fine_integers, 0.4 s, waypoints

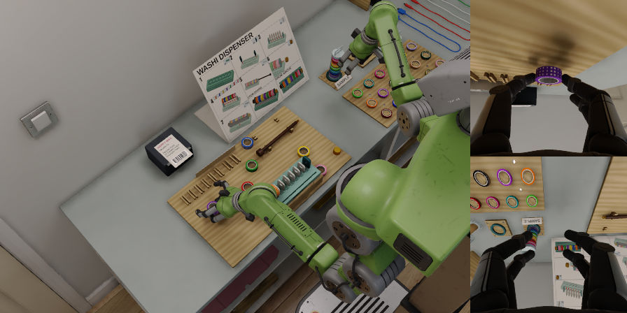R 541 -387 207, 28 0 -96, 0 100 0, 50, tips 18 -33 147, 18 33 147, -18 33 147, -18 -33 147. L 539 262 59, 67 25 -70, -32 95 3, 37, tips 18 26 147, 18 -27 148, -18 -66 147, -18 46 147. Base. Camera -86 640 1462, 42 -33 -84, -68 -74 -5
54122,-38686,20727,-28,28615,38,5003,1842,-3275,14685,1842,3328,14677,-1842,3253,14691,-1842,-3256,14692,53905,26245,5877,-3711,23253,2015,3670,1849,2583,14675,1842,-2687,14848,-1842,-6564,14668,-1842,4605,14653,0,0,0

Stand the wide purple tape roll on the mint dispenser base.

54095,-38704,20734,-27,28608,42,5028,1842,-3313,14658,1842,3333,14709,-1842,3333,14710,-1842,-3334,14711,52392,22858,11338,957,25772,3497,2182,1849,1526,14363,1842,-1276,14496,-1842,-6491,14662,-1842,4629,14651,1,2,-1
